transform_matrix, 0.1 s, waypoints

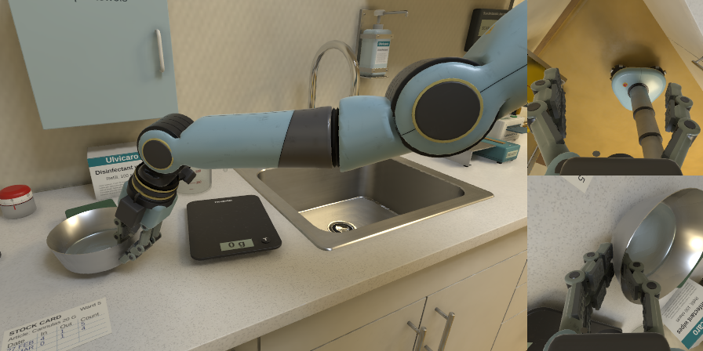R 708 -177 42, 49 -2 -87, 87 -4 49, 5. L 615 241 194, 0 0 -100, 0 -100 0, 104. Camera 346 181 376, 29 -87 -40, -95 -32 0
right matrix: 0.045 0.869 0.493 0.708 0.999 -0.041 -0.019 -0.177 0.004 0.494 -0.870 0.042; gripper: 0.005
left matrix: 1.000 0.000 -0.001 0.615 0.000 -1.000 0.000 0.241 -0.001 0.000 -1.000 0.194; gripper: 0.104

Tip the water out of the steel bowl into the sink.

right matrix: 0.048 0.867 0.495 0.708 0.999 -0.049 -0.012 -0.176 0.013 0.495 -0.869 0.085; gripper: 0.000
left matrix: 1.000 0.000 0.000 0.614 0.000 -1.000 0.000 0.241 0.000 0.000 -1.000 0.194
